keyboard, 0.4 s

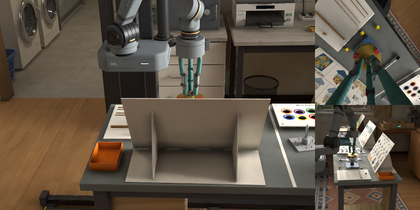R 95 652 1424, 0 100 0, 8 0 100, 27. Base. Camera 1593, -2 45 90, 100 4 0

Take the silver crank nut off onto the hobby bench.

> e50
